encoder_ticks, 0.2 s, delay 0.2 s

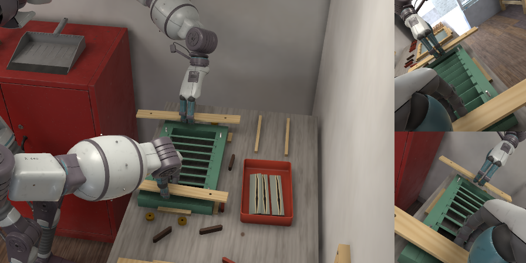R joints 107 48 -110 101 115 -42 -56, 635 -111 74, 0 0 -100, -3 100 0, 31, tips 22 34 153, 34 86 154, 9 86 154. L joints 79 62 -74 105 103 -57 -55, 610 239 81, 0 1 -100, -7 100 1, 31, tips 21 -32 153, 33 -84 154, 9 -84 155. Torso joints 496. Base. Camera 986 -1156 1167, -19 76 -63, 97 24 -1
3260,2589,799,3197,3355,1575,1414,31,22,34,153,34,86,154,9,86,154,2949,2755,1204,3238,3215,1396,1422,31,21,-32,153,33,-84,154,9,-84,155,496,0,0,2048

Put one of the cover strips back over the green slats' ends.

3362,2531,662,3237,3156,1765,1854,17,23,45,150,33,79,153,9,80,152,2954,2785,1215,3242,3243,1376,1393,16,22,-46,150,33,-78,153,8,-77,153,495,0,0,2048
